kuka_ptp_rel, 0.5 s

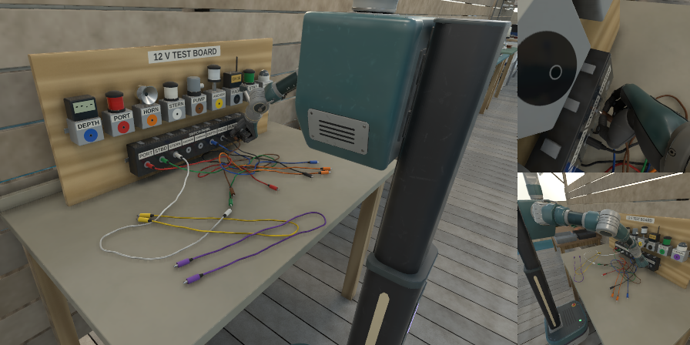R joints 81 51 -119 72 -119 34 -28, 665 -350 62, 55 45 -70, 7 -86 -50, 0, tips 19 37 106, 18 58 108, 6 46 62, -10 43 56, -22 42 50. Torso joints 758. Base. Camera -170 574 557, 53 -71 -46, -78 -62 5

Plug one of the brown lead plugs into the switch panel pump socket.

PTP_REL {A1 -0.20, A2 0.77, A3 0.70, A4 1.36, A5 -3.96, A6 0.49, A7 5.04}
